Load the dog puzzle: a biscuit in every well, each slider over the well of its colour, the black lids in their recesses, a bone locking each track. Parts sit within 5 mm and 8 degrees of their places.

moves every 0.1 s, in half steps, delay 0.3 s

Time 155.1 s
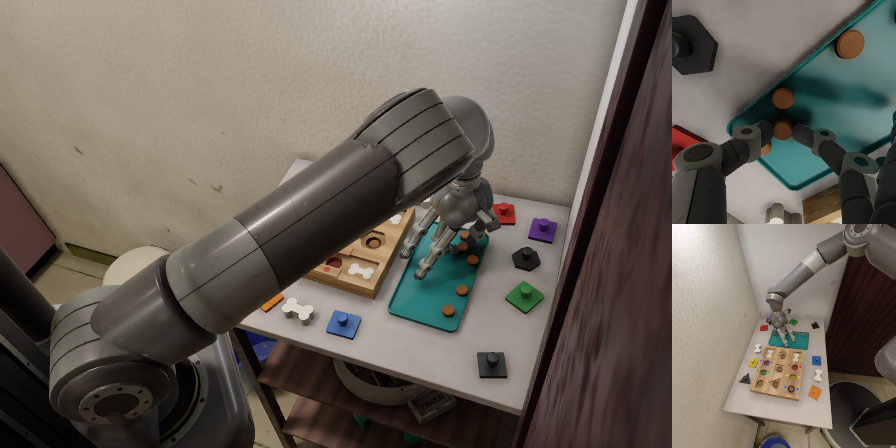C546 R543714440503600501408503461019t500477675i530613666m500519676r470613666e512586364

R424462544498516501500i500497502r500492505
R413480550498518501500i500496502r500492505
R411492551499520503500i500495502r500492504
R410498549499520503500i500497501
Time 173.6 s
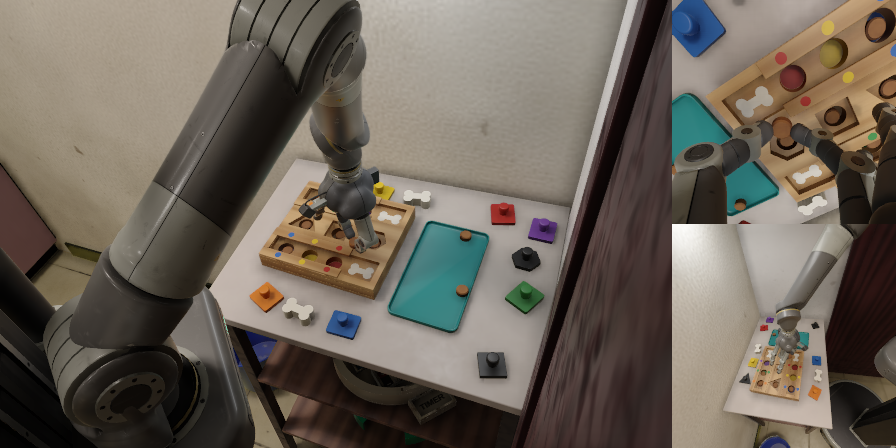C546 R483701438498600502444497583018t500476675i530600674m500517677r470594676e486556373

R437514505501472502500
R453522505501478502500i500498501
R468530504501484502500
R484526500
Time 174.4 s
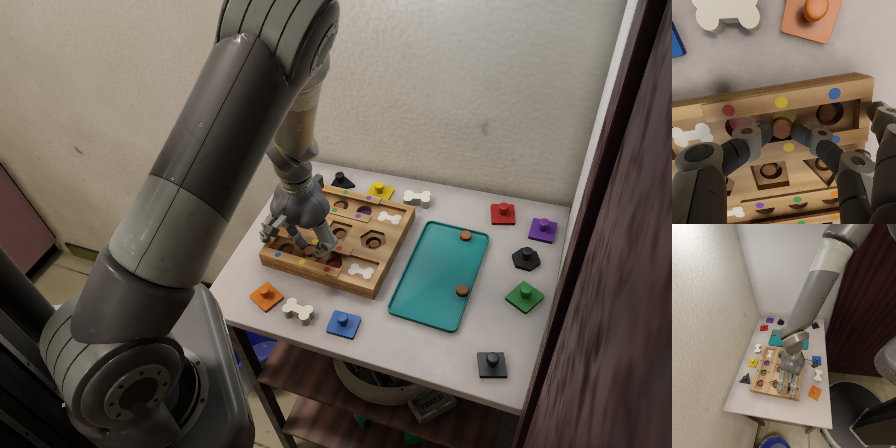C546 R463709440496600503420495560018t500476675i530596676m500517677r470594676e482559382

hold
hold
R498500501
R497500504
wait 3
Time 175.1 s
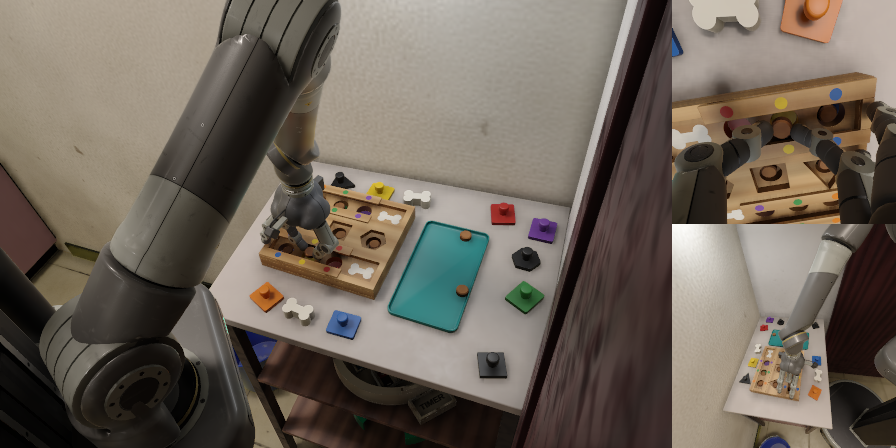C546 R463709441495600503420494560018t500476675i530596676m500517677r470594676e482560383

R499500498t500504499m500495498
Rt500501500m500499500
Rt500498500m500502500
R500496500t500497500m500503500
R502482504t500496500m500504500
R503468510500498500500t500495500i500508496m500507500r500509496
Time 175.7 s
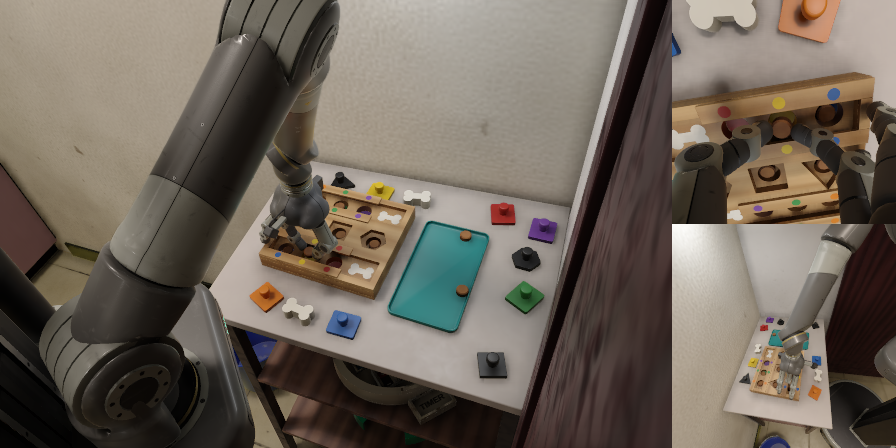C546 R463709440495600503420494560021t500475676i530596676m500519678r470594676e482560383

R510458535501494502500t500497500i500517490r500519490
R517454564503490505500i500521487m500505500r500518490e526512488
R524466585504488507500i500519487r500516490e533534502
R527484595504486507500i500514490r500513491
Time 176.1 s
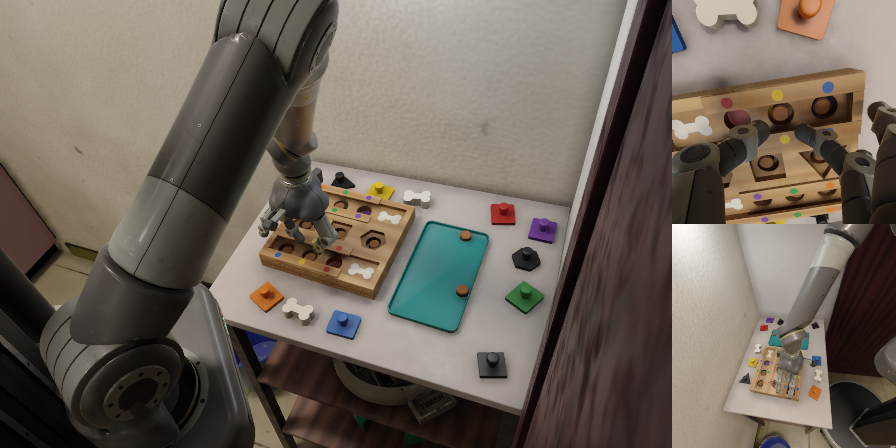C546 R464703444495600504419494558030t500471676i530602673m500524678r470602673e482558380

R526502598505484509500i500509493r500511492
R525514596507486508500r500507494
R522528579506488506500r500503497
R517538561505490504500i500501499
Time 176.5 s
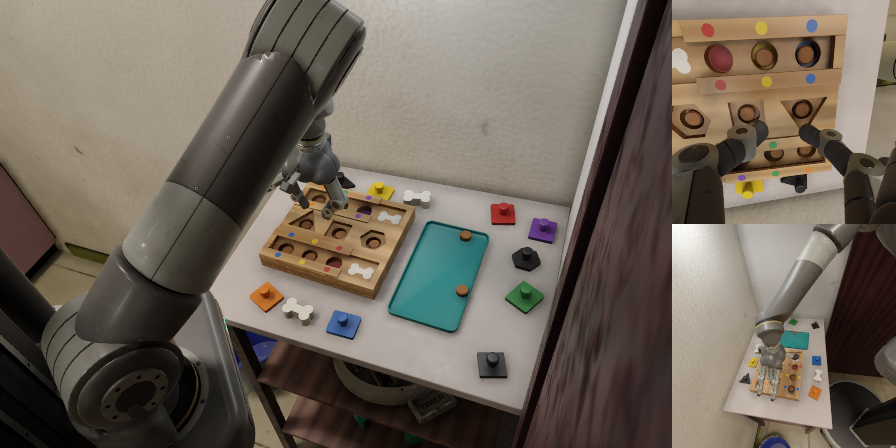C546 R469698465488599505414487549033t500470676i530623659m500527678r470621660e489569384

R509542538r500504496
R506540519503498501500
R502530508
R503518501
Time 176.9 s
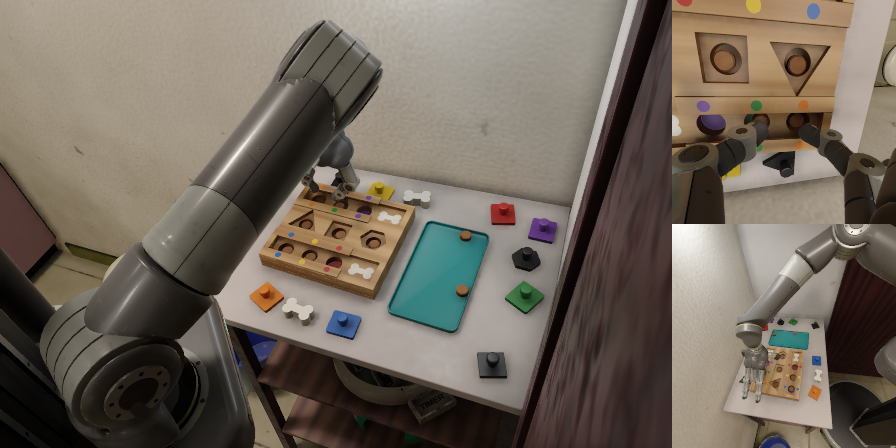C546 R473706479484599506411483542033t500470676i530624658m500527678r470621661e491583392

R501508497
R502504495
R505504493
R507502492
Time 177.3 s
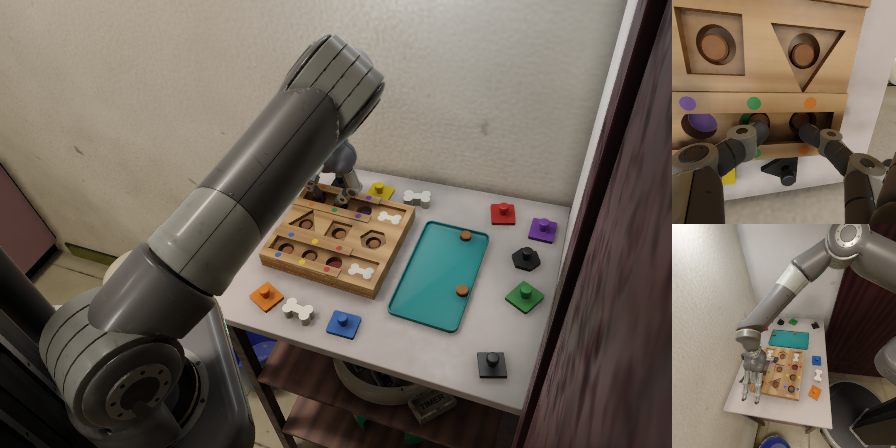C546 R473710480484598507411482542033t500471676i530624657m500527678r470621660e491586394

R505498493
R501490497t500498501
R499474498
R499462498t500499500
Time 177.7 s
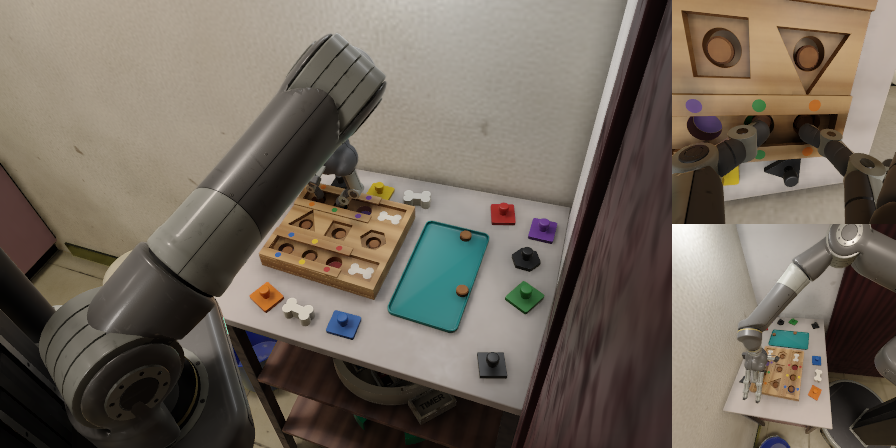C546 R474710478484598507411482542032t500471675i530624657m500527678r470621660e492586393

R500472500
hold
hold
hold
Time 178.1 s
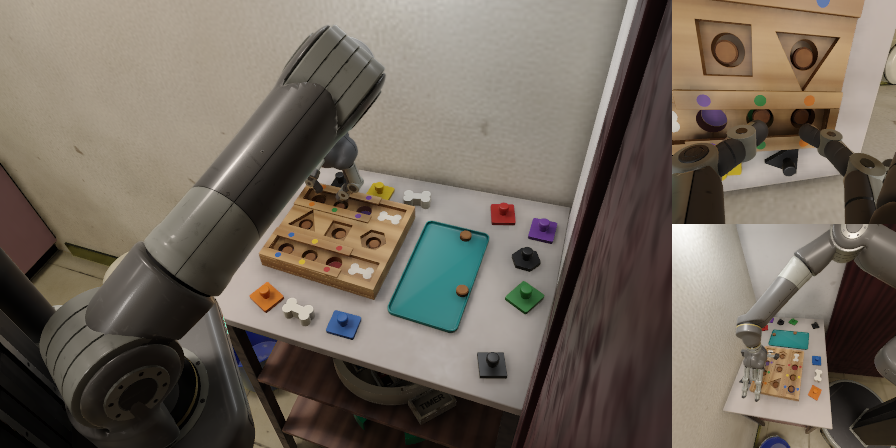C546 R474704478484598508411482542034t500470676i530624657m500527678r470621660e492582391

R507494492499504498500t500501500
R517490481499512498500
R530490468499522498500
R542494456499530498500
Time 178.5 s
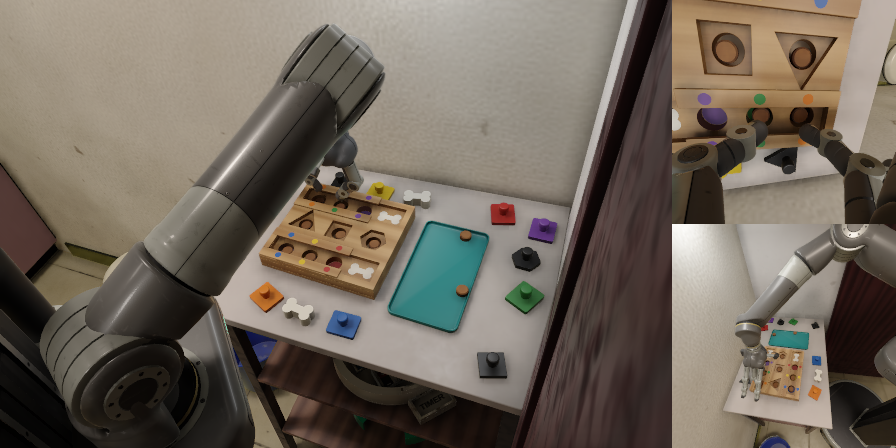C546 R475704477485599507412483544033t500470676i530624657m500527678r470621660e492581391

R548496451498534496500
R551496447496536497500
R551498447496538497500e510474465
R552500449496536497500
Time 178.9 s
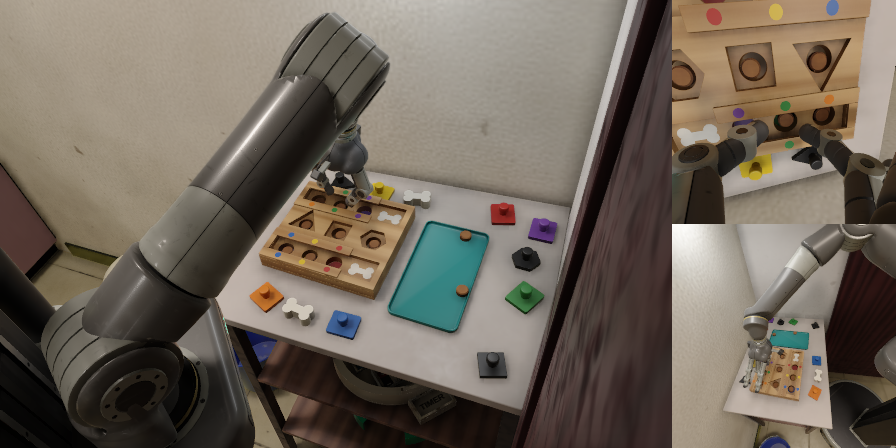C546 R485702468489599510424485564033t500471676i530624657m500527678r470621660e493574384

R552500449496536497500
R549500448496536497500
R547500449496536497500
R552500449496536497500
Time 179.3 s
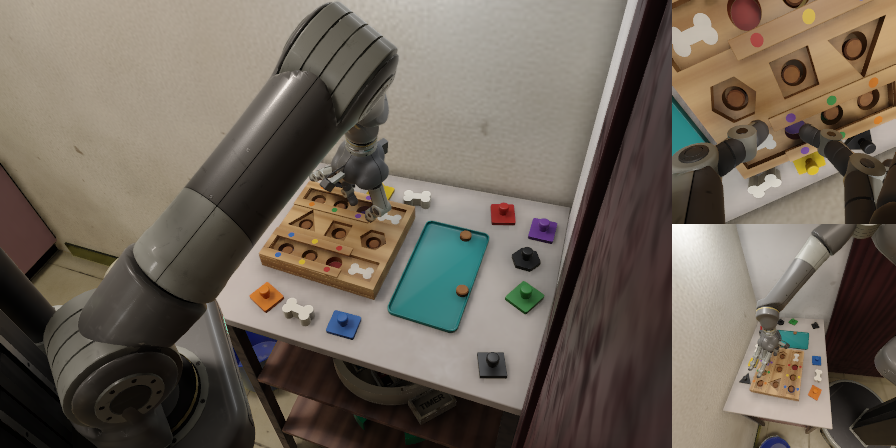C546 R497702456493599510446488583033t500471676i530624657m500527678r470621660e495568377

R552500449495536498500
R550500450496536500500
R550500450497536499500
R550498450496536497500
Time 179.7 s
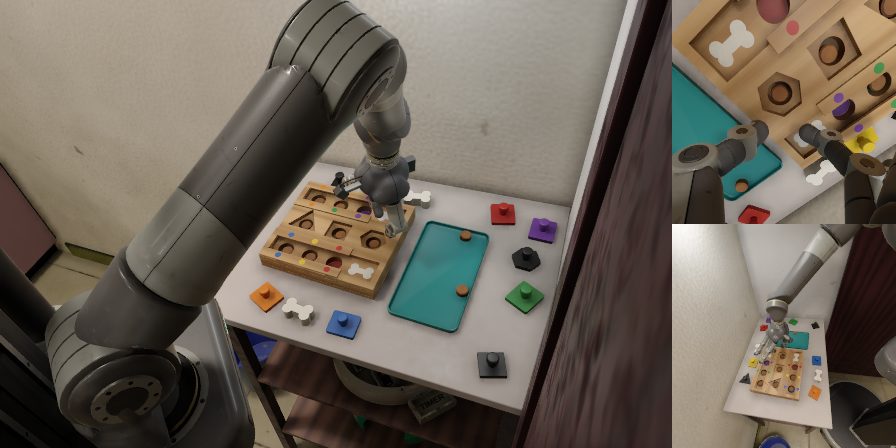C546 R506702446497600508468491594033t500471676i530624657m500527678r470621660e495564371

R551498447495536498500
R552500449496536500500
R550500450496536500500
R552500449496536500500
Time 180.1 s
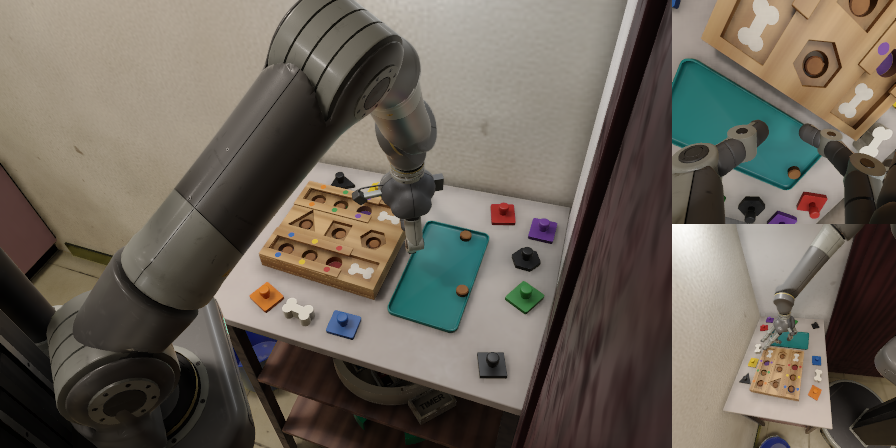C546 R518702434500600506496494600033t500471676i530624657m500527678r470621660e496561366

R550504450496536500500
R550510450496536502500
R550524450496534502500
R544536455496532500500
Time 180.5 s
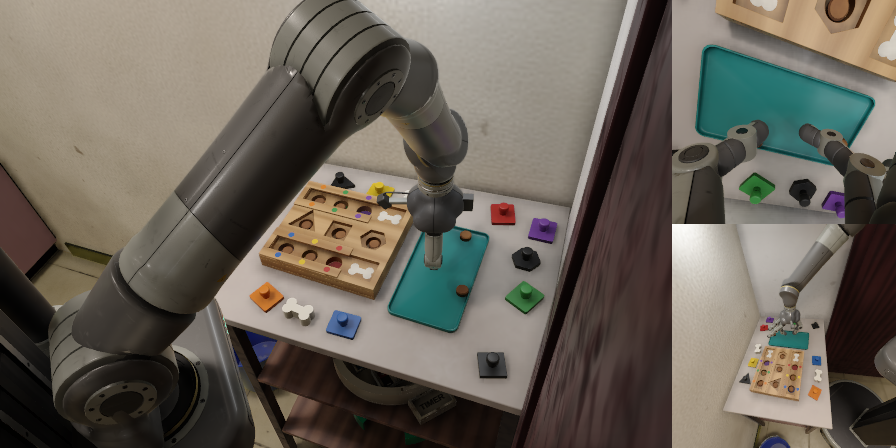C546 R531703422501600503528497596033t500471676i530624657m500527678r470621660e497560362

R529540473497520499500
R512534489498508501500e519526501
R504518495
hold
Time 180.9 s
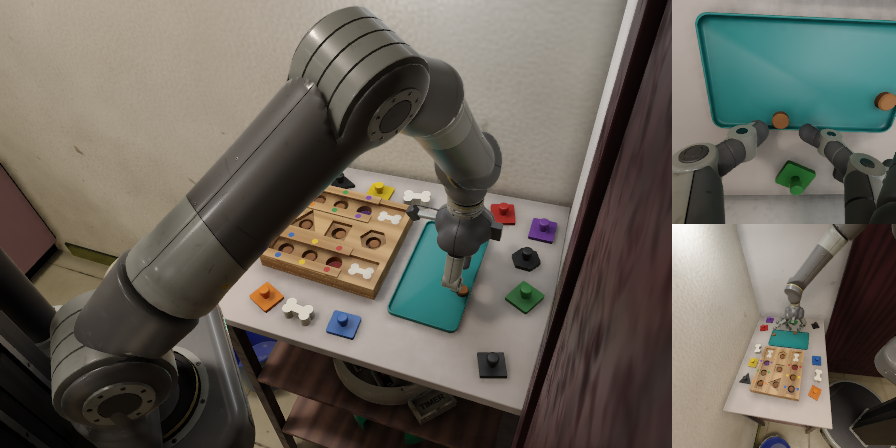C546 R539710414500600501546500589033t500471676i530624657m500527678r470621660e501565361

hold
R498500501
R500502500
R500512500
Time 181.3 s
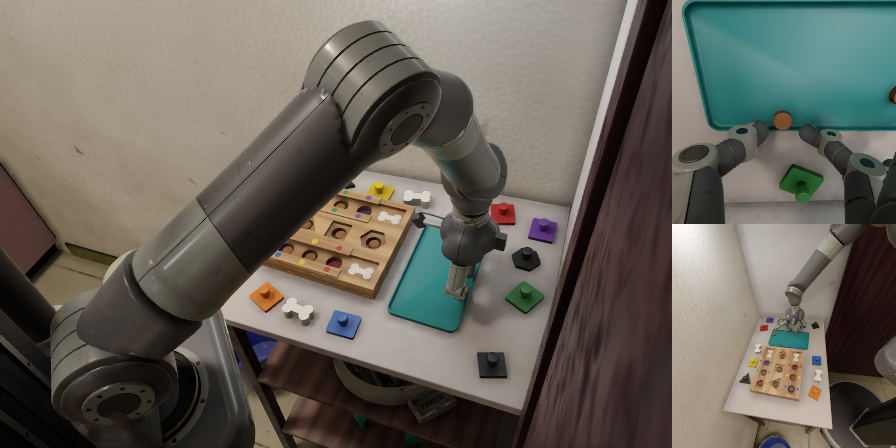C546 R539712413500600500547500588033t500471676i530624657m500527678r470621660e503567361

R498520501
R498520501
R500516500
hold
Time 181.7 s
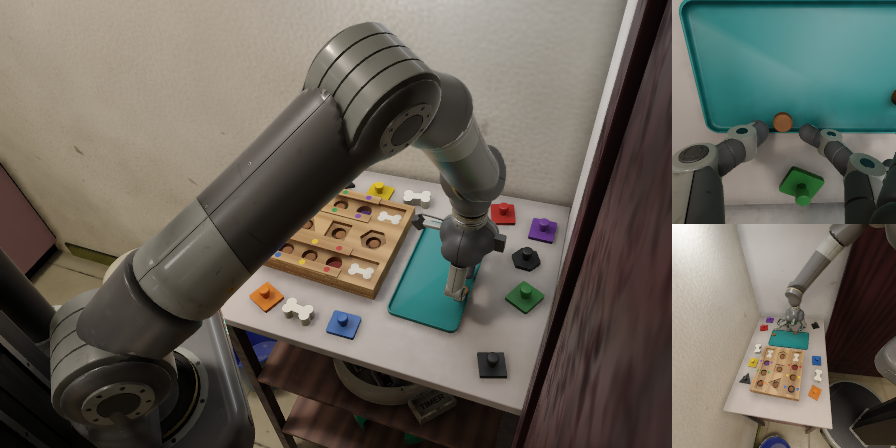C546 R539714413500600500547500588033t500471676i530624657m500527678r470621660e504569362

hold
hold
hold
R500502500496500502500t500508500m500492500r500504497
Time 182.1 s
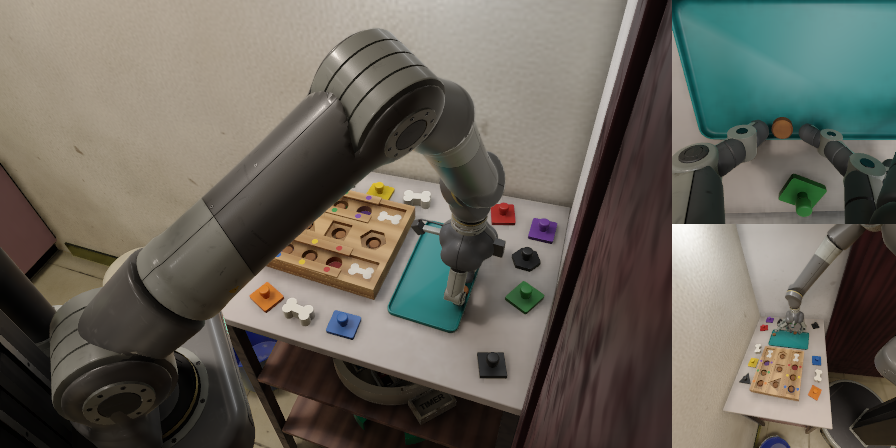C546 R539716414500600500547500588033t500471676i530624657m500527678r470621660e504570363

R501504502495500503500t500501500m500498500
R499504503496500502500t500505499i500497502m500493498r500501499
Rt500507498i500493506m500489497r500495505
R499502498t500508498i500493506m500489497r500493506
R502496499i500492506r500493506
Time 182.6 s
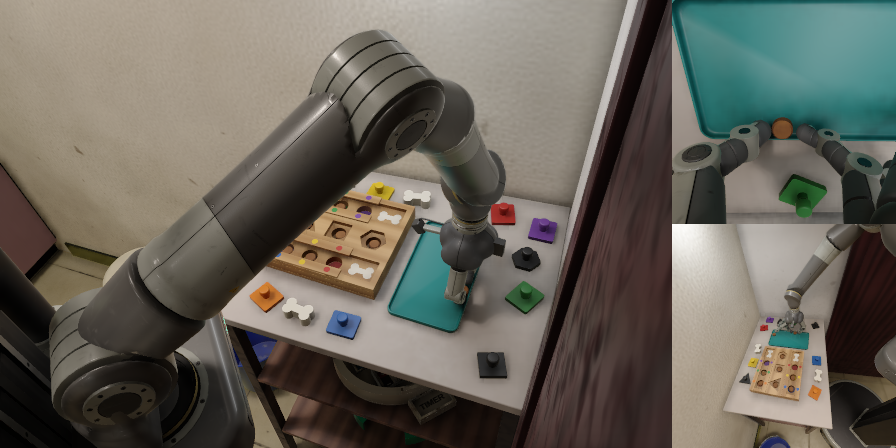C546 R539717414498600498547503588025t500474676i530624658m500523677r470624658e504571364

R500486500t500507498i500492506m500492498r500490508
R497472504500498500500i500492506r500492505
R489452513500492500500i500492505m500491497r500493505
R479436525500484500500t500507498i500492505r500496503
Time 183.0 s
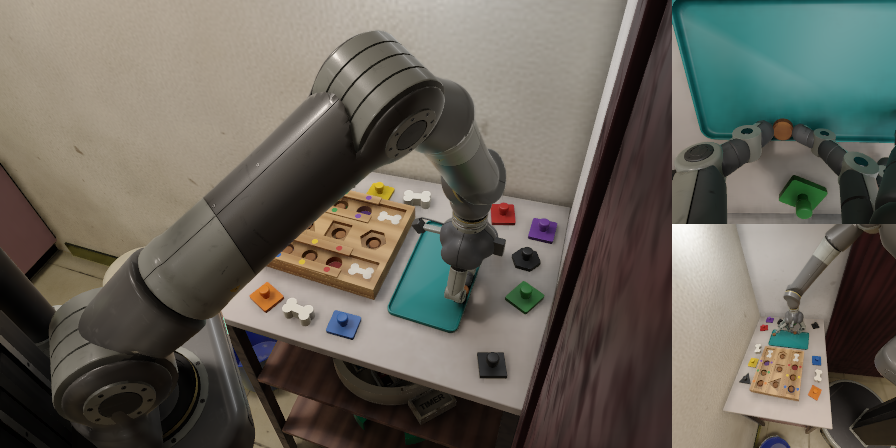C546 R539716414498600497547503588019t500477675i530614665m500519677r470615665e504570364

R468444538500474500500i500492505r500494504
R461464546500468500500i500492505r500497502
R459480550500464500500m500490497r500499500
R460492552500464500500
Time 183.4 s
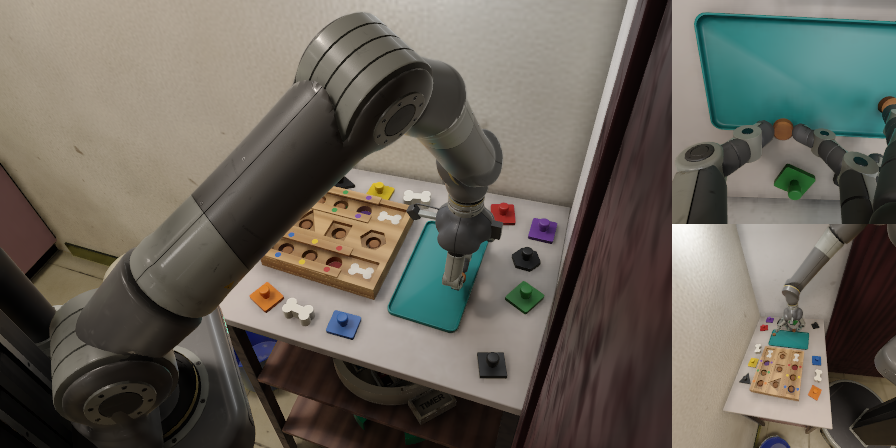C546 R535704419499600498535503594019t500477675i530605671m500519677r470608670e499563363

R460496552500466500500
R459500550500466500500
R457500551503466501500
R457500551503466501500
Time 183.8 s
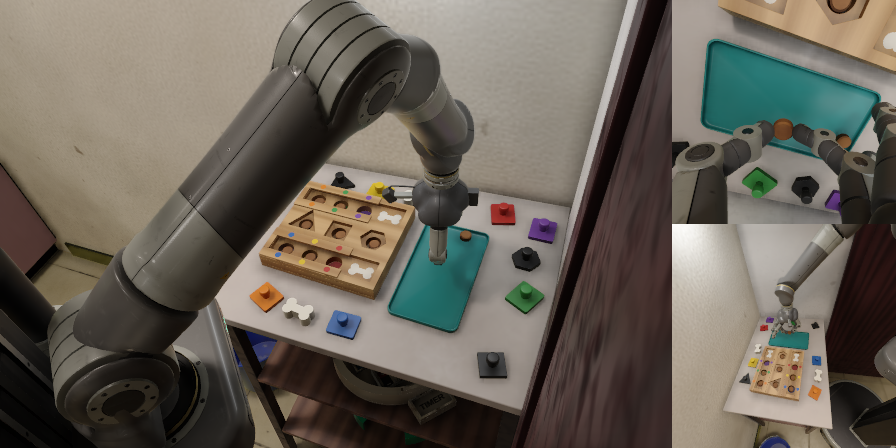C546 R526701430500600497509503600019t500477675i530599675m500519677r470602674e496563368

R461500549502464499500
R460500552502464499500
R459500550500466500500
R459500550501466502500
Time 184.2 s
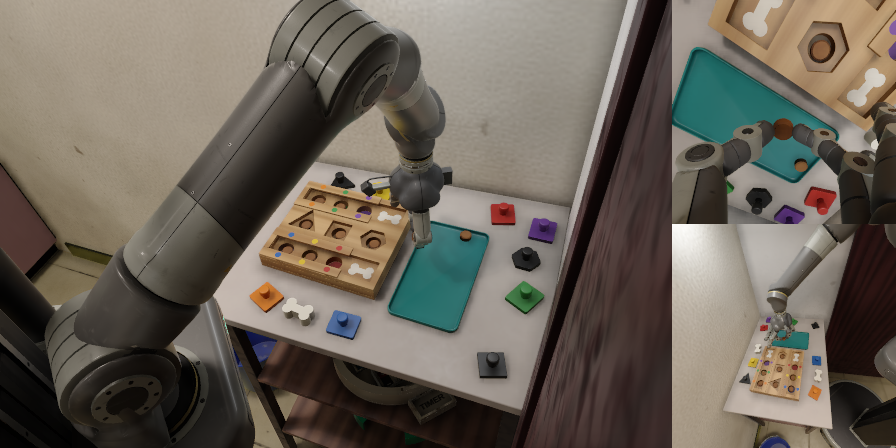C546 R516701442500600499481501598019t500477675i530599675m500519677r470601674e494565374

R459500550503466501500e496518523
R459500550502466499500e496518525
R459500550500464500500
R459504550501466502500
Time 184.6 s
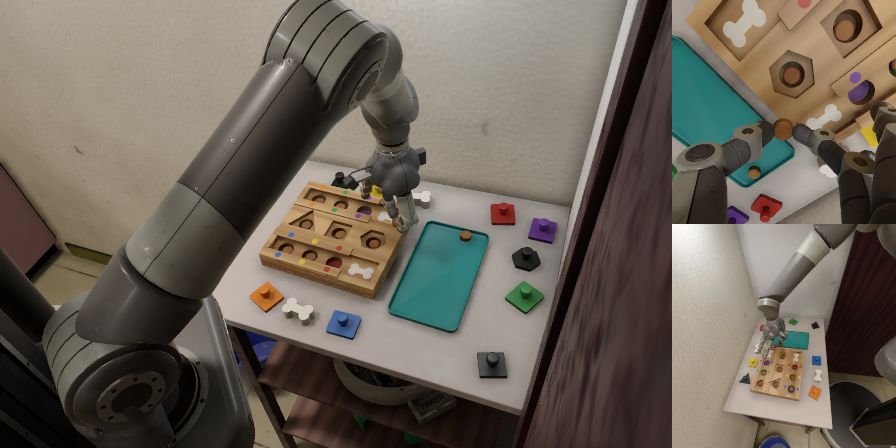C546 R507701453500600499455501589019t500477675i530599675m500519677r470601674e492568380

R461510546503468501500
R467514541502472499500
R473522533500476500500
R481528524501482502500
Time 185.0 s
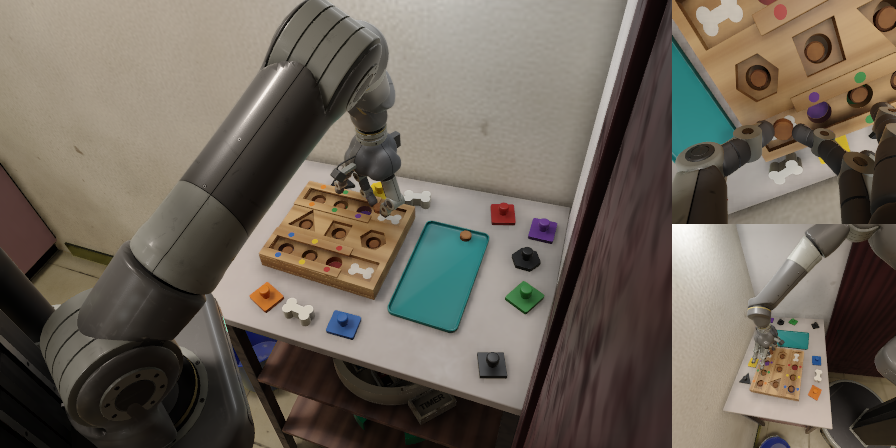C546 R498702464500600500433500574019t500477675i530599675m500519677r470601674e490573386

R489526513
R497516504502498499500
R498508501
hold
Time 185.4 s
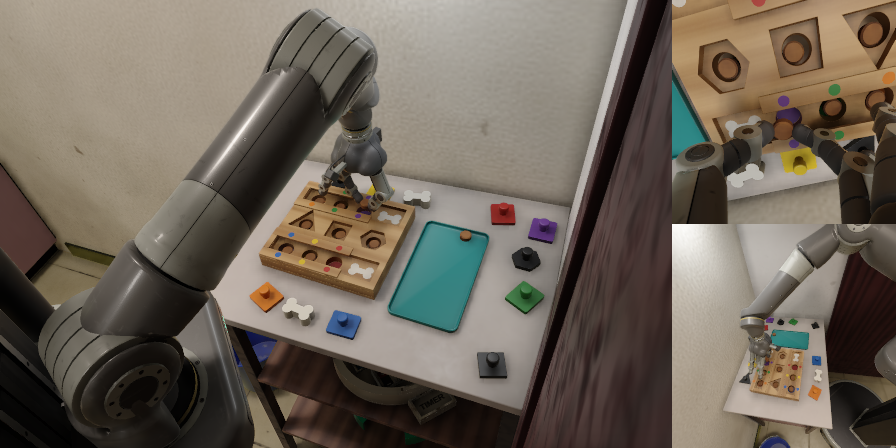C546 R493708470499600500424500565019t500477675i530599675m500519677r470601674e490579391

hold
hold
hold
R499500498
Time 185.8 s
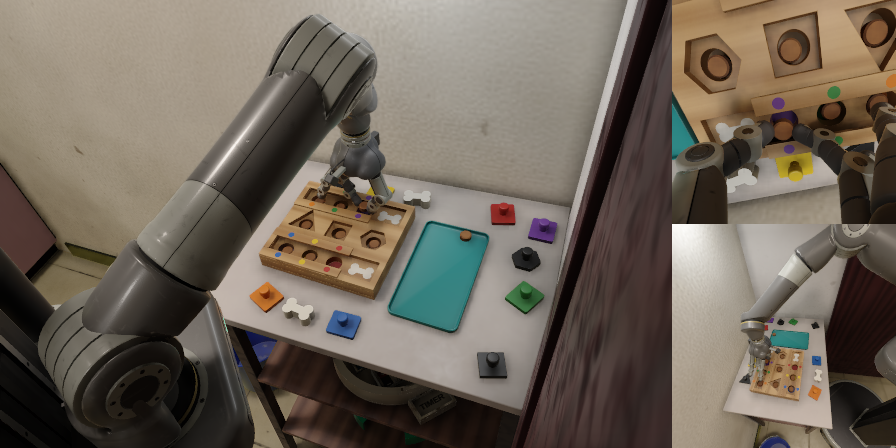C546 R493709470500600500424500565019t500477675i530599675m500519677r470601674e489579392

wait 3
Rt500503499m500495498r500503498
Rt500499500m500499500r500501500
Rt500498500m500502500
R499496498t500497500m500503500
R502484499t500496500m500504500
R507472496500502500500i500502499m500504500r500501499
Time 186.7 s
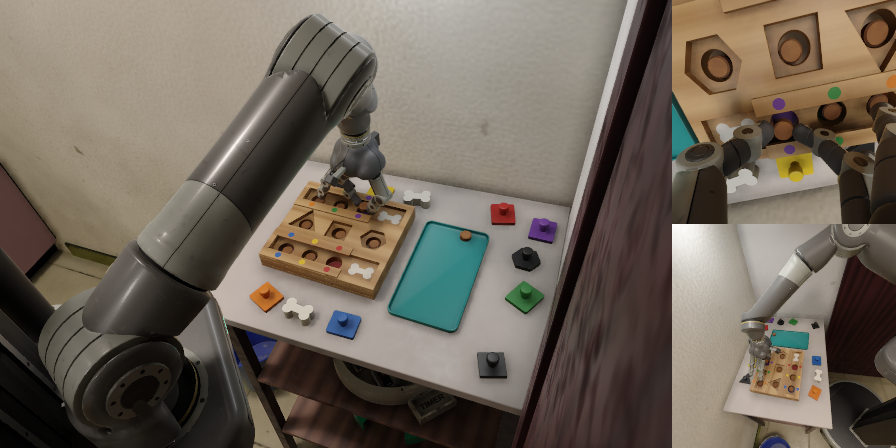C546 R493709470500600500424500565021t500476675i530599675m500520677r470601675e489579392

R534470486500514500500t500497500i500513492m500504500r500512492
R562472475500526500500i500514491m500503500r500513492
R579480469500532500500i500514491r500513491
R582492467498534501500t500499500i500513491m500502500r500510492
